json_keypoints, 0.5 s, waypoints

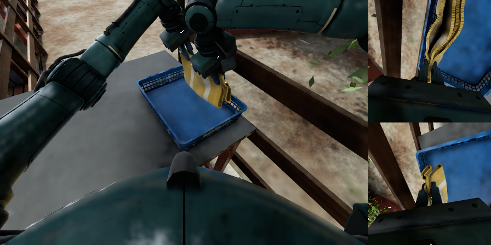R 499 -109 958, 23 -35 -91, -50 76 -42, 10. L 638 -18 958, 23 -37 -90, -49 75 -43, 9. Base. Head 0 52. Camera 104 0 1242, 62 0 -79, 0 -100 0
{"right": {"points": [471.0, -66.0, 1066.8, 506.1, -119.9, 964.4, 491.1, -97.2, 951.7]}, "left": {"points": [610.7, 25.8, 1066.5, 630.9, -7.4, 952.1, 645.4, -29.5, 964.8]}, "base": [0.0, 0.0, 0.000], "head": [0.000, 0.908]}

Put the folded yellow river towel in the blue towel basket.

{"right": {"points": [466.7, -59.2, 1021.2, 500.9, -112.4, 918.4, 488.4, -93.2, 907.5]}, "left": {"points": [607.1, 33.3, 1021.6, 628.5, -2.6, 908.4, 640.8, -21.3, 919.4]}, "base": [-0.3, 0.0, 0.000]}
